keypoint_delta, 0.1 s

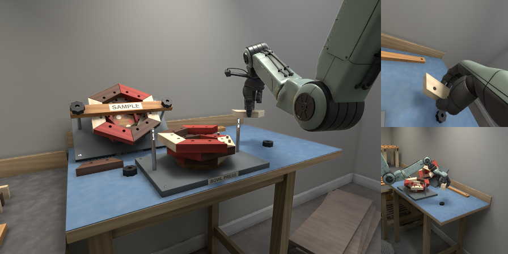R 249 132 896, 5 99 13, 29 -14 95, 38, tips 19 28 149, 31 85 150, 9 85 149, -13 52 67. Base. Camera 281, 0 22 98, 100 1 0

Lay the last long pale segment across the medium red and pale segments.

R500500500504497513496501486t504540486i498479494m498480493r500500500 B454500500
